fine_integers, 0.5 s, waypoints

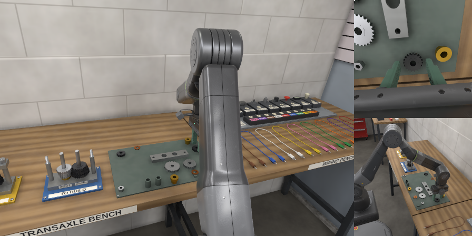R 588 -208 26, 0 0 -100, 100 -3 0, 49. Base. Camera -138 215 564, 82 -36 -45, -38 -92 6
58790,-20768,2590,22552,21828,-16,4878,0,0,0

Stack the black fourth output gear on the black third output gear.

58796,-20775,1491,22584,21864,-3,4878,-29,49,0
